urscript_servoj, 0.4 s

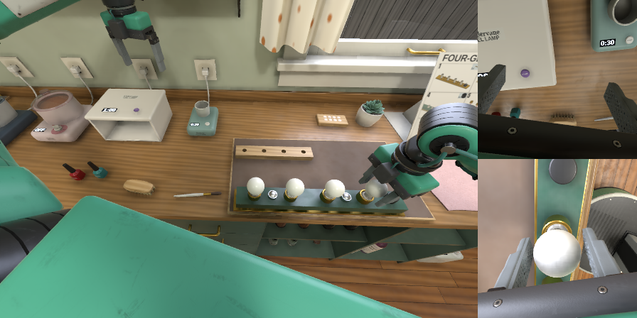R joints 83 57 -78 130 -89 97 131, 438 -231 954, 1 0 -100, -85 -52 0, 55. L joints 128 66 -112 93 106 -102 26, 555 468 1119, 0 0 -100, 0 -100 0, 110. Torso joints 579. Base. Camera 126 25 1363, 58 20 -79, 32 -95 0
servoj([1.4520, 0.9939, -1.3591, 2.2658, -1.5595, 1.6989, 2.2891]) # right
rq_move(127) # right
servoj([2.2295, 1.1451, -1.9508, 1.6154, 1.8435, -1.7847, 0.4493]) # left
rq_move(0) # left
set_torso([0.579])
set_base([0.000, 0.000, 0.0000])

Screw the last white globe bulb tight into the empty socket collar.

servoj([1.4489, 0.9944, -1.3575, 2.2671, -1.5647, 1.7011, 1.3004]) # right
servoj([2.2285, 1.1455, -1.9512, 1.6168, 1.8427, -1.7826, 0.4495]) # left
set_torso([0.581])
